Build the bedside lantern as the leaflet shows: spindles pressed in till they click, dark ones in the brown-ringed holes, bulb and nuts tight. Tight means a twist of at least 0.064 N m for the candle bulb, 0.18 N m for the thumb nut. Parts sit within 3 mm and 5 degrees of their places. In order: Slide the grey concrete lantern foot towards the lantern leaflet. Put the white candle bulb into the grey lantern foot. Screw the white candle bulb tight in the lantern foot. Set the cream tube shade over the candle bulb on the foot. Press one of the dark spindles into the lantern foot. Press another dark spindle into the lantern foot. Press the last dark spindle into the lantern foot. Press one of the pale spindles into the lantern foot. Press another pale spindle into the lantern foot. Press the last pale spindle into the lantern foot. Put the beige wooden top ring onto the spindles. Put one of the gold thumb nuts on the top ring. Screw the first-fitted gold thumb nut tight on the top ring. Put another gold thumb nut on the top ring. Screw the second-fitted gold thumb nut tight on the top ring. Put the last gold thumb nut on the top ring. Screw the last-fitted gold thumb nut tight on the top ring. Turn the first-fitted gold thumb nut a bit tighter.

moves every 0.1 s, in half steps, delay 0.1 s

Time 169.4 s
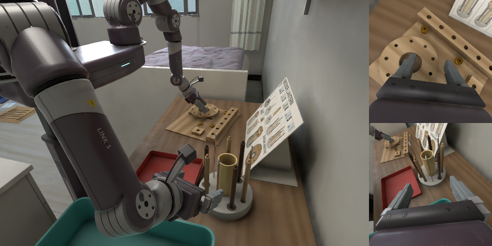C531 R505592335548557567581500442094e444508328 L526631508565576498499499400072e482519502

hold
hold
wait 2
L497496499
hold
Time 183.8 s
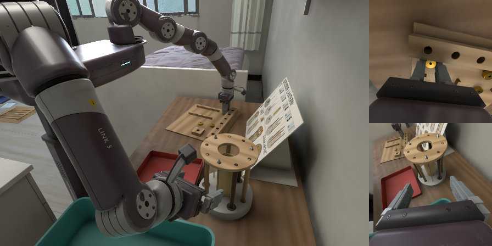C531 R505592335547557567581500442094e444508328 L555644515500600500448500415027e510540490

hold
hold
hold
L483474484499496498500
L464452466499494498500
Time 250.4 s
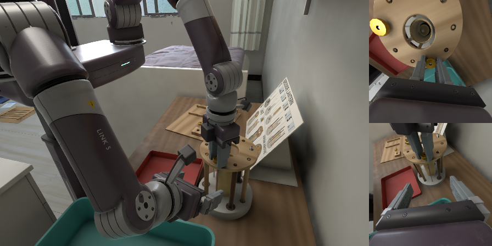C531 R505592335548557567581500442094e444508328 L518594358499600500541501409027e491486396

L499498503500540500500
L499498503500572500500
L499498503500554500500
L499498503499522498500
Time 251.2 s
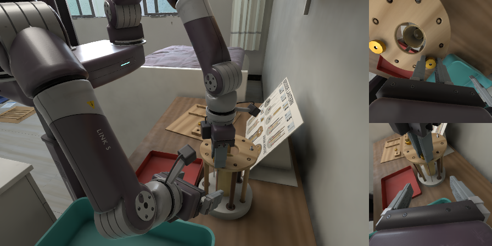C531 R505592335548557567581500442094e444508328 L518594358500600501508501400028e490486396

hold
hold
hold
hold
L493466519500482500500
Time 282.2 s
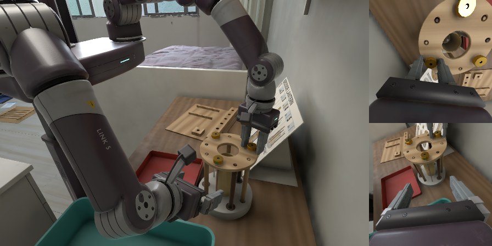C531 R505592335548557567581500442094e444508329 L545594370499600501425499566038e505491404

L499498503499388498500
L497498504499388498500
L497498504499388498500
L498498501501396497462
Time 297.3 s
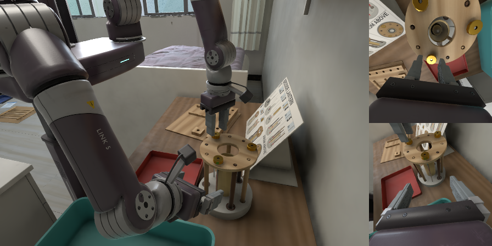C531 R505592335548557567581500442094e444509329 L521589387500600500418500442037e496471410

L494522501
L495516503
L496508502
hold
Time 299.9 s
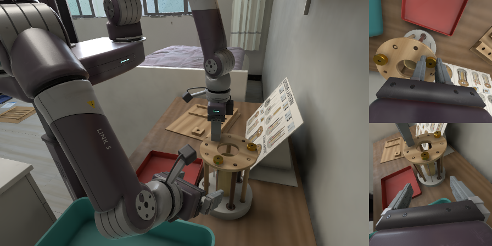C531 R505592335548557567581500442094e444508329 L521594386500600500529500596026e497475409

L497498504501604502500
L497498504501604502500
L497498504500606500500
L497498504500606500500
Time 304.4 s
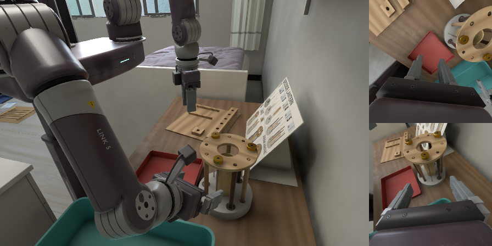C531 R505592335548557567581500442094e444509329 L500577405500600501526501404041e484453420

hold
hold
hold
hold
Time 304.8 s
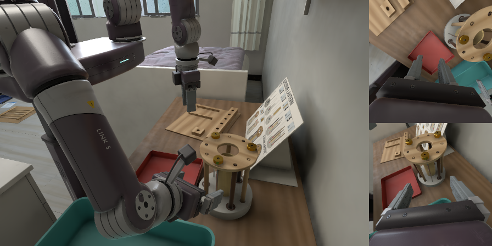C531 R505592335548557567581500442094e444509329 L500577405500600501526501404041e484453420

hold
hold
hold
hold
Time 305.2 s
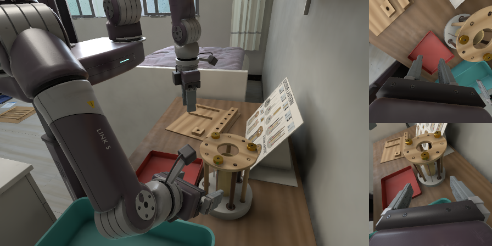C531 R505592335548557567581500442094e444509329 L500577405500600501526501404041e484453420

done
